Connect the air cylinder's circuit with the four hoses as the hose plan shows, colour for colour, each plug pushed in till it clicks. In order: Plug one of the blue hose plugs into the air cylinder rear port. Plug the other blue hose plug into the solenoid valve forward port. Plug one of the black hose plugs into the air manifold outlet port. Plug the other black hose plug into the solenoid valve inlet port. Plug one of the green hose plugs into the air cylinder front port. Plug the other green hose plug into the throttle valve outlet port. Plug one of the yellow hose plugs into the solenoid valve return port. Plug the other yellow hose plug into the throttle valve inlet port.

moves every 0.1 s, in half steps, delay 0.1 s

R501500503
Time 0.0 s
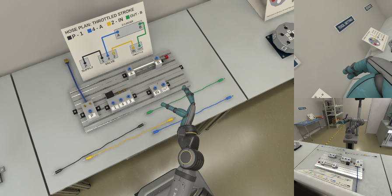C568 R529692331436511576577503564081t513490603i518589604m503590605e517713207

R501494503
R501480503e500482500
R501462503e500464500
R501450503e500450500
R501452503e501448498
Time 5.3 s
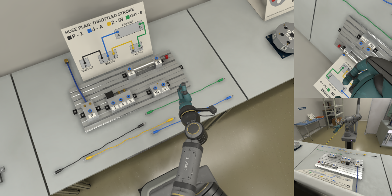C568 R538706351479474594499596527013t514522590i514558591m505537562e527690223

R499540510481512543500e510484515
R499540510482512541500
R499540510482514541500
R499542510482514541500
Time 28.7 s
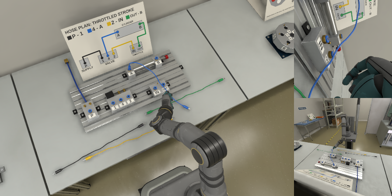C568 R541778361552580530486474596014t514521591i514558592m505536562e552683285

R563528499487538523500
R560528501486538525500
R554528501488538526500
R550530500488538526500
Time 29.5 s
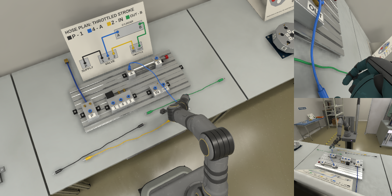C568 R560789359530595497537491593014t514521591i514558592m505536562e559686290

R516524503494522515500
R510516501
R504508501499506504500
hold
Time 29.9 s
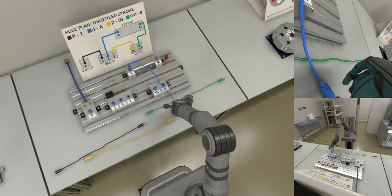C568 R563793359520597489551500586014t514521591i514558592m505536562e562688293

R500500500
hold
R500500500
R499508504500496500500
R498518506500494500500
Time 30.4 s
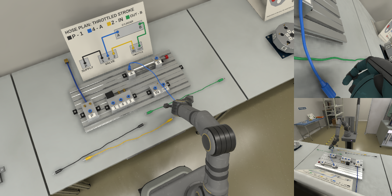C568 R563794359519597488552500586014t514521591i514558592m505536562e562688293

R496528505501494498500
R495530503t500503500i500497500
R495526503500498500500t501505500i501495500
R498516501i501494500
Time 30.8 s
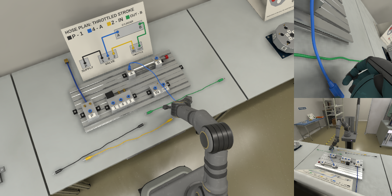C568 R562798360520597489549500587012t514522591i514557592m505536562e561690295

Rt500503500i501494500
R502502501i501494500
Rt500501500i501494500
Rt500502500i500494500
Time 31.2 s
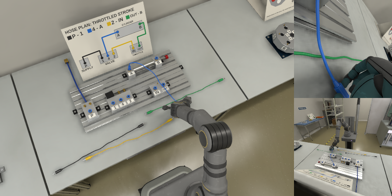C568 R562800360520597489549500587005t515526591i515550592m505536562e561692296

Rt500502498i500496497
Rt501513492i502488491m500500498
Rt503522486i505481484m500500497
Rt504524484i505480483
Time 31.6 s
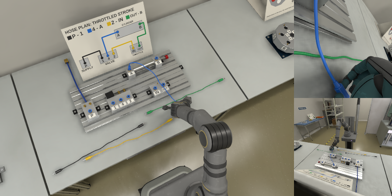C568 R562800360520597489549500587002t515527589i516547591m505536561e561692296

Rt504523486i505478483m500500497
Rt503520490i504481487m500500497
Rt502515493i503484490
R498492501501500502500t502511495i503487492m500500497
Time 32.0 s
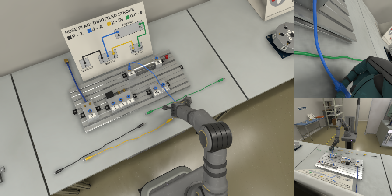C568 R562800360520597489549500587000t514529589i516547591m505536557e561692296

R494478500507502506500t502507497i502491495
R485464500513504514500m500500498
R474456497519506522500t502507497i501492495m500500498
R461456497525508528500
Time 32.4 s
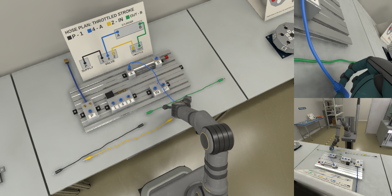C568 R560796360515599494550498587002t514528590i519547592m505536555e561689294

R449456498528510533500t502506498m500501498
R438458497530510534500i500493496
R430460498530510534500m500501499
R420464498530510534500
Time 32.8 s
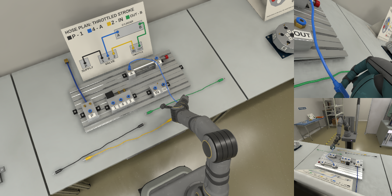C568 R551788360496599510556494583003t515527590i516547592m505537553e560684287

R413466500530510534500
R404466499529510536500
R400468500529510536500
R396472501529510536500
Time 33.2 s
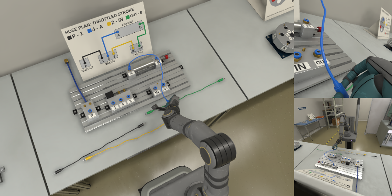C568 R534782361477593529562491578003t515527590i516547592m505538552e558681283

R394476500530510534500
R393478502530510534500t501509496i502491495
R393478502532510534500t501511495i502490494
R395482503532510534500t501512495i501489493e464530529
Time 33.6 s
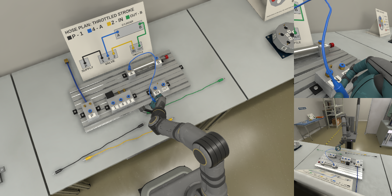C568 R515778361462580546569491572003t515527590i519546592m505538552e553683284

R395486503532510534500t502513494i499488492
R399490504529510536500t503515493i503486491
R403494503529510536500
R411496505530510534500
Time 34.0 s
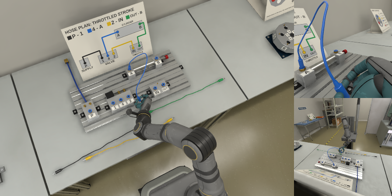C568 R497775362451561562575493566002t515527590i516546592m505538552e546689289

R419500506530510534500t502514493
R429504509532510534500
R438508507532510534500
R450512508528508531500
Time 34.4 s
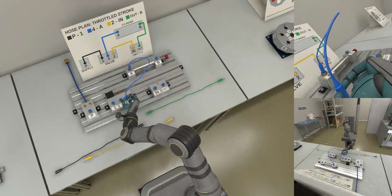C568 R482774364445538574580498560002t515527590i516546592m505538552e536699293

R462514510522506525500
R476512510514504517500
R488508507508502509500
hold
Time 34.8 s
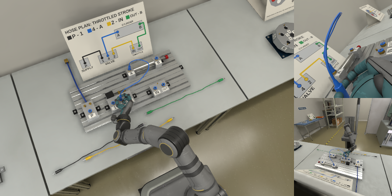C568 R476776366444521580582502557002t515527590i516546592m505538552e529709295

hold
hold
R506504502497500495500
R510508503496498491500
R510508503
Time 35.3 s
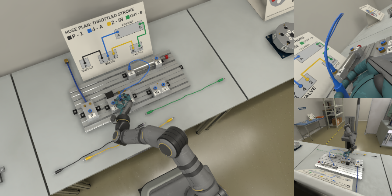C568 R475776366444520580582501557002t515527590i516546592m505538552e529710296

hold
R502502501501500498500
hold
hold
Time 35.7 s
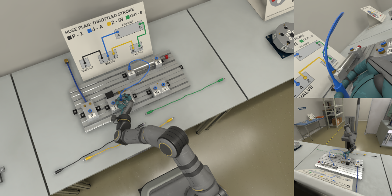C568 R476777366444523580582499558002t515527590i516546592m505538552e529710296

R502498501
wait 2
R500502500
R500506500
R500510500
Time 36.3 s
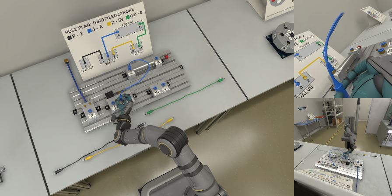C568 R476778366444523580582498558002t515527590i516546592m505538552e529710296

R502510501
hold
hold
hold
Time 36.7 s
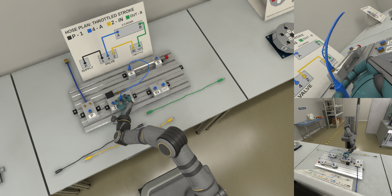C568 R476779366444523580582498557002t516527590i516546592m505538552e528712296

hold
R499508502t501517491i504484488
R498514501t502523486i505479482
R496518499t503524485i506478481
R497522497498500499500t503524484i506477480
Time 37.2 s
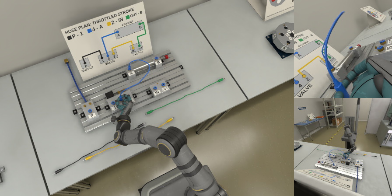C568 R476780366444522580582498557001t516528590i516547591m505538552e528712296

R495522496
R495526496
R493528496
R493530494
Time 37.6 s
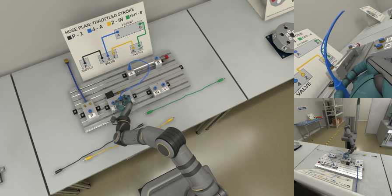C568 R476782366445522580582498557001t517529589i516547591m505538552e527714296

R493528494
hold
hold
hold
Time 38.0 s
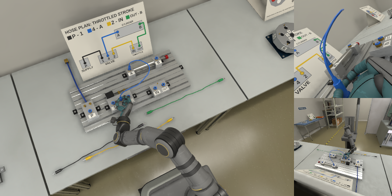C568 R476783366445522580582498557000t519530589i516547592m505538552e526716296

R499510498498500499500
R500502500t499518490i504480486
R502502501t499507497i501492496
Rt500499500i500499500
R499504502i500501500
